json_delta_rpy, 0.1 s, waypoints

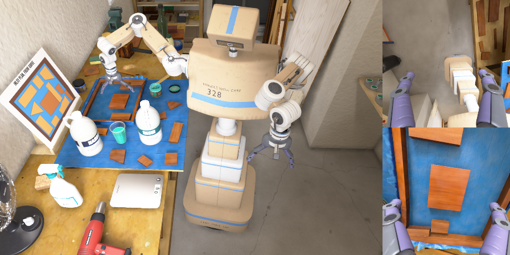R -12 -656 82, 0 -1 -100, 28 -96 1, 126, tips 0 -93 134, 0 92 136. L 469 199 284, 0 0 -100, 0 -100 0, 126, tips 0 75 146, 0 -74 147. Base. Camera 1081 76 1056, -67 -18 -72, -23 97 -3

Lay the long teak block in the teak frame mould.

{"right": {"position": {"x": 9.1, "y": 8.3, "z": 4.5}, "rotation": {"roll": 0.2, "pitch": 0.1, "yaw": 17.7}, "thumb": {"thumb_x": 0.0, "thumb_y": 5.2, "thumb_z": 3.3}, "index": {"index_x": 0.0, "index_y": -10.1, "index_z": 6.0}}, "left": {"position": {"x": 0.3, "y": -0.2, "z": 0.1}, "rotation": {"roll": -0.1, "pitch": -0.1, "yaw": 0.0}}, "base": {"forward": 0.5, "left": -0.3, "turn_left": 0.0}}
